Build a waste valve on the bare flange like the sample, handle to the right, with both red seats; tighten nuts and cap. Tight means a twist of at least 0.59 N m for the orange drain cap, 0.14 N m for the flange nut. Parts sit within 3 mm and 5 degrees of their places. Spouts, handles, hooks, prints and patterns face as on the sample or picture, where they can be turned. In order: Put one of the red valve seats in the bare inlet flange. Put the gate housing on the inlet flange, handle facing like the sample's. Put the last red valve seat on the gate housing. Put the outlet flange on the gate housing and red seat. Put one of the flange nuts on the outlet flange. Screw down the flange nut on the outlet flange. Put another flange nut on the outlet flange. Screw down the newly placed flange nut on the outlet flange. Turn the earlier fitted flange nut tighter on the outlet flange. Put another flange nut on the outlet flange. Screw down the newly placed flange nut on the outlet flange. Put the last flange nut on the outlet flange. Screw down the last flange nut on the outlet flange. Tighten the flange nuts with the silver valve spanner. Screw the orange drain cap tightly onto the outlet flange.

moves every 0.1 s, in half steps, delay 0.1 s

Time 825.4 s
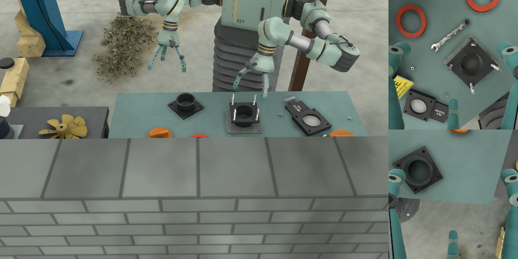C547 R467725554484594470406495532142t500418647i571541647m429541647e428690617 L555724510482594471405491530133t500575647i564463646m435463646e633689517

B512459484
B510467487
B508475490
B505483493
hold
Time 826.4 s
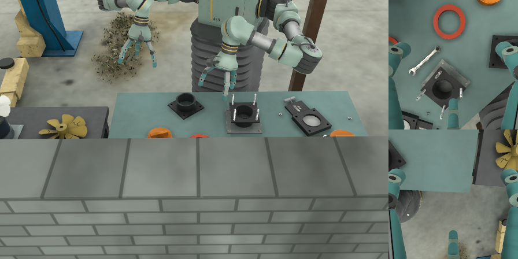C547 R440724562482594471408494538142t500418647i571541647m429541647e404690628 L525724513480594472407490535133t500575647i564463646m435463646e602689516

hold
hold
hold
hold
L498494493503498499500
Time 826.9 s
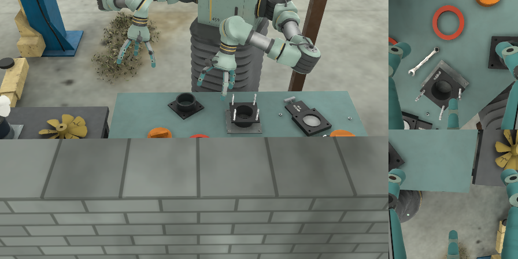C547 R439725562482594471408494538142t500418647i571541647m429541647e404690628 L524724513480594472407491535133t500575647i564463646m435463646e602689516

L488496481505496498500
L475526463511494493500
L466564449516490491500
L459596438521488491500
L457612431521486491500
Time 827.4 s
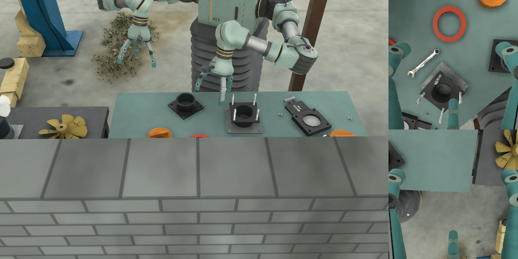C547 R439724562482594471408494538142t500418647i571541647m429541647e404690628 L521728508484596477406492532133t500575647i564463646m435463646e598691515

L456616428519486488500
L457616431519486488500e417562512
L459612433519488488500
L461606439519488488500
L468586450515490488500
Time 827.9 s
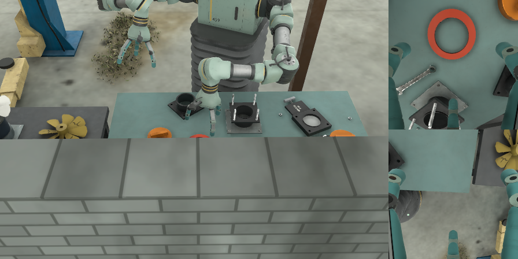C547 R439725562482594471408494538142t500418647i571541647m429541647e404690628 L512753493494599492402496521133t500575647i564463646m435463646e583703517

L475562463512492492500
L487534478
hold
L503502499
hold
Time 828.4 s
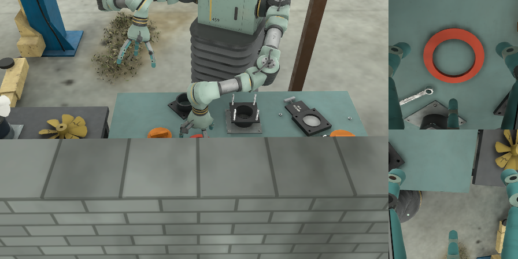C547 R439725562482594471408494538142t500418647i571541647m429541647e404690628 L507766486500600501401500516133t500575647i564463646m435463646e569706520

hold
hold
L502512501
L500526500
L502538501
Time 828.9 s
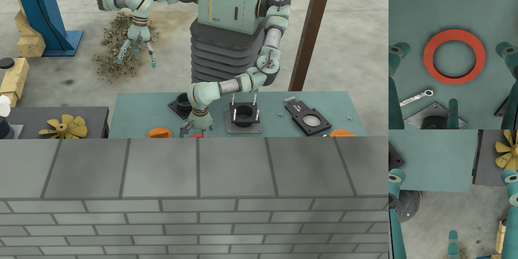C547 R439724562482594471408494538142t500418647i571541647m429541647e404690628 L507767486500600500401500516133t500575647i564463646m435463646e569707520

L502536501
L502524501
hold
L501500503
hold
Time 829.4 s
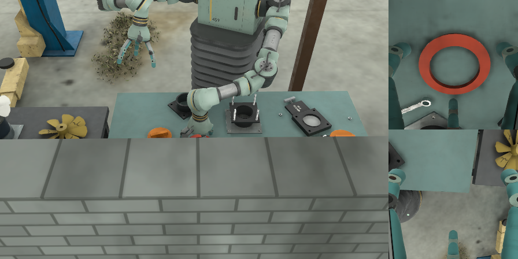C547 R439725562482594471408494538142t500418647i571541647m429541647e404690628 L506773485500600500401500516133t500575647i564463646m435463646e568710521

hold
L504500501
L504504501
L504510501
L503512503
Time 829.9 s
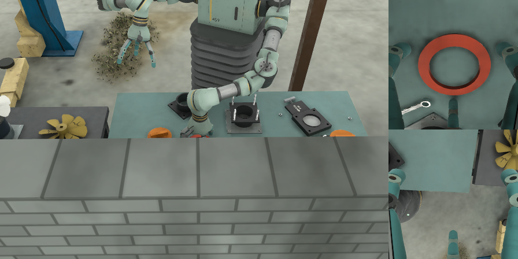C547 R439724562482594471408494538142t500418647i571541647m429541647e404690628 L506774485500600500401500516133t500575647i564463646m435463646e568711521

L503512503498500499500
L503512503
L504498501500500500500
hold
L504496501
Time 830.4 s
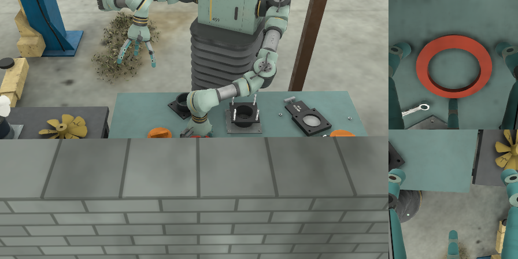C547 R439724562482594471408494538142t500418647i571541647m429541647e404690628 L506775485500600500401500516134t500575647i565462646m435462646e567711522

hold
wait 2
Lt500498500i498501500m502501500
Lt500494500i495503500m505503500
L504500501
Li495503500m505503500
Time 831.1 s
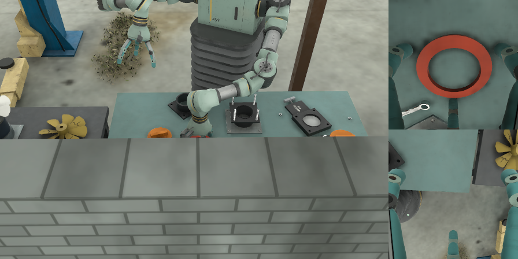C547 R439724562482594471408494538142t500418647i571541647m429541647e404690628 L506775485500600500401500516126t500571647i561464646m438464646e567711521

Li495503500m505503500
L503500503t500498500i495503500m505503500
Lt500497500i495503501m506503501
Lt500497500i494503501m506503501
Lt500497500i494503501m506503501
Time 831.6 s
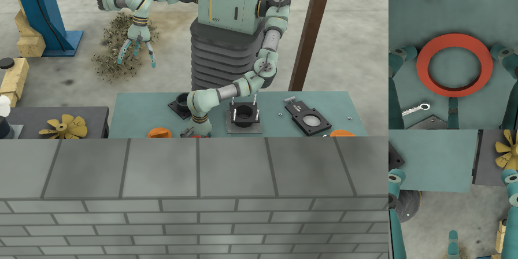C547 R439724562482594471408494538142t500418647i571541647m429541647e404690628 L506775485500600500401500516116t500567647i557467646m443467646e567711521

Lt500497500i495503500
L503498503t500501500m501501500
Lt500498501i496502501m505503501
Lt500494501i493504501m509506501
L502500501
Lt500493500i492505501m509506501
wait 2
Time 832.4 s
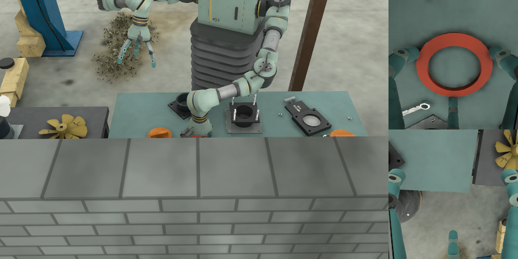C547 R439724562482594471408494538142t500418647i571541647m429541647e404690628 L506775485500600500401500516112t500565647i554468647m445468646e567711521

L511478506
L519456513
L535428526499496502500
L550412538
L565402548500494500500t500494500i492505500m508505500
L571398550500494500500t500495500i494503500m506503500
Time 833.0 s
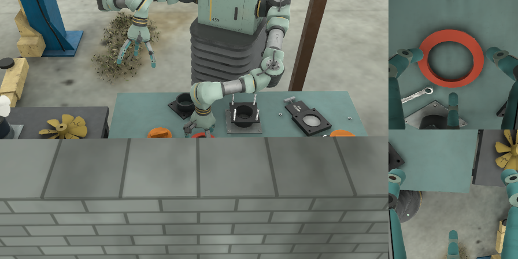C547 R439725562482594471408494538142t500418647i571541647m429541647e404690628 L511766489500600499401500515098t500560647i548472647m452472647e576707518

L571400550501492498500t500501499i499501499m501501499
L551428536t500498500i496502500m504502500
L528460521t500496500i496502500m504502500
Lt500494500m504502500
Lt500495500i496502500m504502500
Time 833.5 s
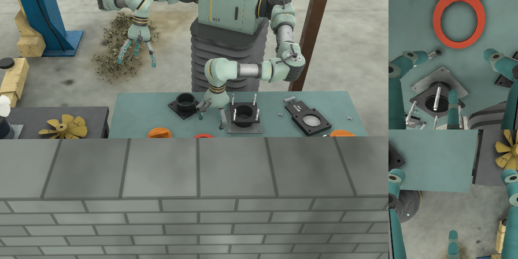C547 R439724562482594471408494538142t500418647i571541647m429541647e404690628 L522749497500600499401500510086t500556647i542476647m458476647e590698516

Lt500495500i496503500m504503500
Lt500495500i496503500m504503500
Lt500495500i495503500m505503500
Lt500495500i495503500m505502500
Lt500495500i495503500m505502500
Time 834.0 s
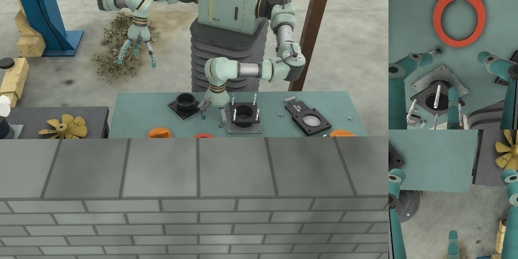C547 R439724562482594471408494538142t500418647i571541647m429541647e404690628 L522749497500600500401500510072t500548647i536479647m463479647e590697516

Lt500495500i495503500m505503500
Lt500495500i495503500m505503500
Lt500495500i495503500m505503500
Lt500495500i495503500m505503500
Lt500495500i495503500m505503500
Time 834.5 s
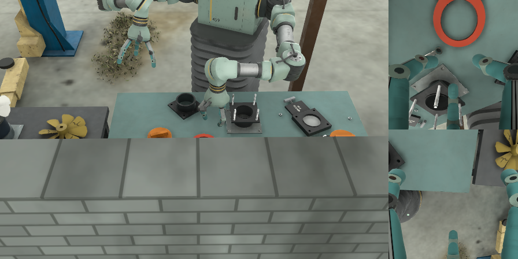C547 R439724562482594471408494538142t500418647i571541647m429541647e404690628 L522749497500600500401500510055t500540647i529484647m471483647e590697516

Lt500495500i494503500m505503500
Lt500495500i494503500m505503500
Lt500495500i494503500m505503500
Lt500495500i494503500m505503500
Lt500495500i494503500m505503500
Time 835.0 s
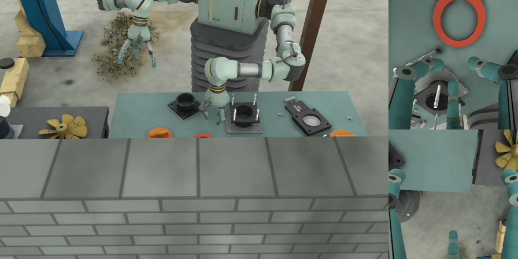C547 R439724562482594471408494538142t500418647i571541647m429541647e404690628 L522749497500600500401500510038t500532647i521488647m478487647e590697516

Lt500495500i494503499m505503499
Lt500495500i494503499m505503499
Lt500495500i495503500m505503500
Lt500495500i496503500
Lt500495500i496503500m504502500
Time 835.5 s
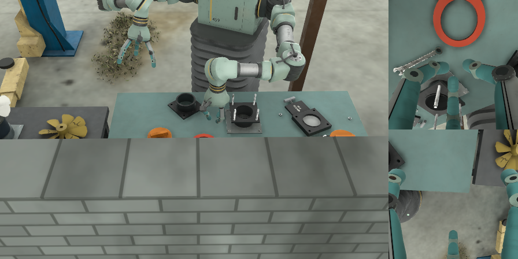C547 R439724562482594471408494538142t500418647i571541647m429541647e404690628 L522749497500600500401500510021t500524647i512492647m485492647e590697516

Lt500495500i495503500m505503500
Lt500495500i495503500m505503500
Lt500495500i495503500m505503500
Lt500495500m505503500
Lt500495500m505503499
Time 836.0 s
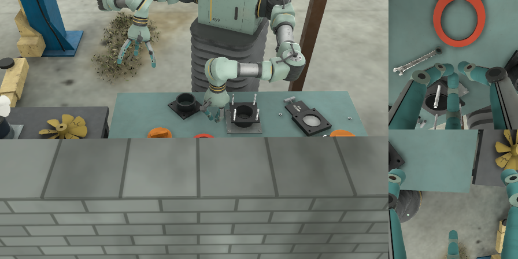C547 R439724562482594471408494538142t500418647i571541647m429541647e404690628 L522749497500600500401500510006t500516647i506497647m492495647e590697516

L500494500500498500500t500504500i510494499m492495499
L494488493500494500500t500514500i517489499m484490499
L482500485500486500500t500522499i523486499m477486499
L470532472499476502500t500525500i525485500m475486500
L460564464499470502500t500526500i525485500m475486500
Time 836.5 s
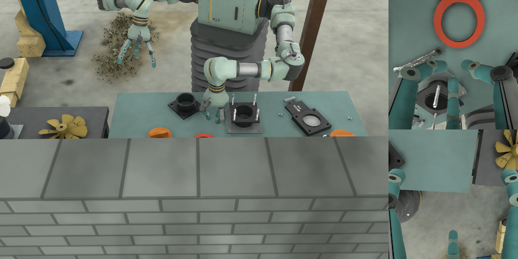C547 R439724562482594471408494538142t500418647i571541647m429541647e404690628 L521748496500600500400501507033t500526647i520489647m479488647e588697515

L456584458500466500500t500526500i524486500m476486500
L459580461500468500500t500526500i524486500m476486500
L469566469500474500500t500524499i522487499m478487499
L479544482499482502500
L490522492i507496499m493496499
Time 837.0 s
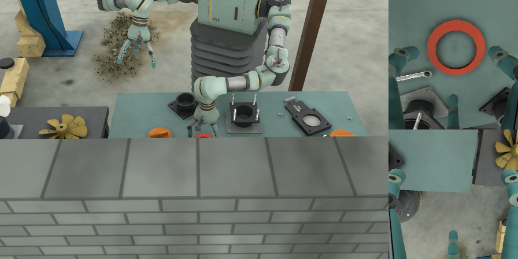C547 R439725562482594471408494538142t500418647i571541647m429541647e404690628 L512763488501600500401501485119t500568647i558467647m442467647e576705518

Lt500503500
Lt500500501
Lt500499500
Lt500499500
L502498501
L502514501
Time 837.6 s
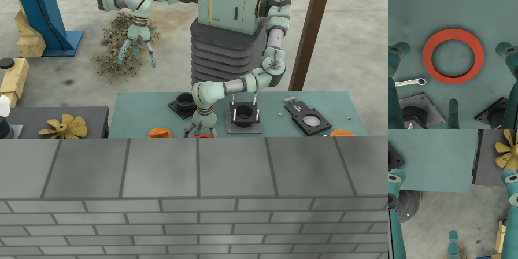C547 R439724562482594471408494538142t500418647i571541647m429541647e404690628 L511766487500600500402500481133t500575647i564463646m435463646e574707519

L503532499
L504544501
L504546501
L504532501
hold
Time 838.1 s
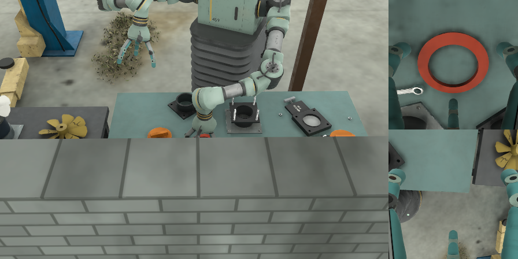C547 R439725562482594471408494538142t500418647i571541647m429541647e404690628 L511773486500600500402500481133t500575646i564463646m435463646e573711520

hold
hold
hold
Lt500495500i495503500m505503500
hold
Lt500496500i496503500m505503500
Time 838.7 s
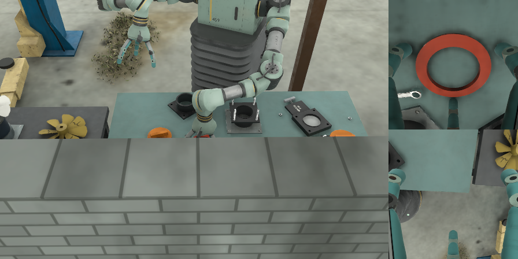C547 R439724562482594471408494538142t500418647i571541647m429541647e404690628 L511775486500600500402500481127t500572647i562464647m438464647e573712520

Lt500498500i496503500m505503500
Lt500498500i495503500m505503500
Lt500498500i495502500m505503500
Lt500497500i495502500m505503500
Lt500496500i499500500m501500500
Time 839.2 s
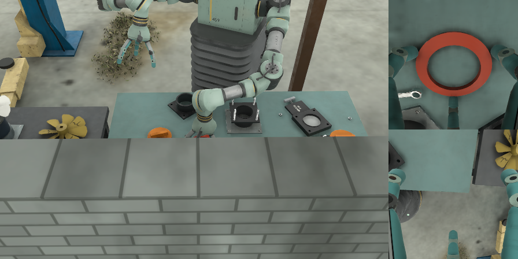C547 R439724562482594471408494538142t500418647i571541647m429541647e404690628 L511775486500600500402500481114t500568647i556468646m445469646e573712520

Lt500496500
Lt500499501i496502501m504502501
L502498501t500496501i490506501m510506501
L502500501i490506501m510506501
L501502503t500495500
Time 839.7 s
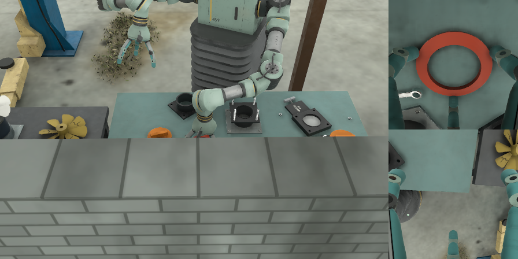C547 R439724562482594471408494538142t500418647i571541647m429541647e404690628 L511775486500600500402500481111t500566647i555469647m446470647e573712520

hold
hold
L504500501i491504501
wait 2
L505478504
L510454508
L523424517500496500500
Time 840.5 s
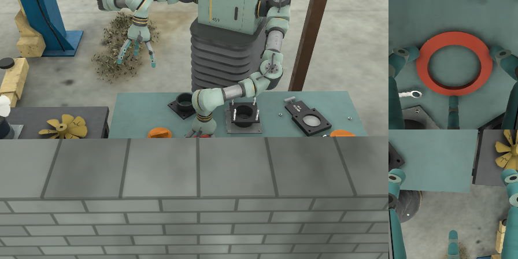C547 R439725562482594471408494538142t500418647i571541647m429541647e404690628 L511774486500600500402500481111t500566647i554469647m446470647e573712520

L539408532500492500500
L555398542500488500500
L563396549500486500500
L566396552500486500500
L570402554501486498500e571456492
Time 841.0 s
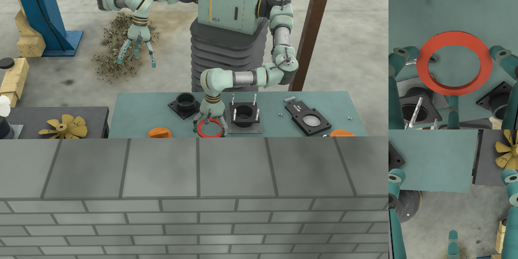C547 R439724562482594471408494538142t500418647i571541647m429541647e404690628 L520754493500600499403499475111t500566647i554469647m446470647e585703516

L580424562503482499500e578472497
L591450570503480499500e588492503
L599474577502478501500e593508509
L602488581502478501500
L602496581500478500500
